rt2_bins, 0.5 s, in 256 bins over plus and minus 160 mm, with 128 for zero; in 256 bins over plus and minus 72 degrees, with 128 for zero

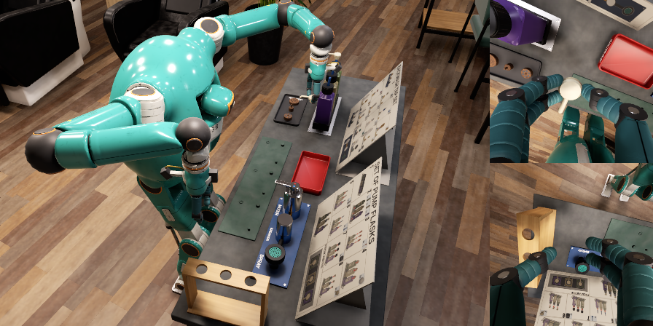R 269 -434 1092, 0 0 -100, -26 97 0, 36, tips 0 -27 145, 12 26 147, -12 26 147. L 423 238 1021, -1 3 -100, 32 -95 -3, 21, tips 0 20 145, 12 -18 146, -12 -18 146. Base. Camera 572 -1028 1866, -22 69 -69, 95 31 0

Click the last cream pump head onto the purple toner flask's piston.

0 128 128 128 128 128 128 182 128 128 128 128 128 128 128 128 128 148 207 167 128 128 129 243 128 128 128 128 128 128 128 128 128 128 128 128
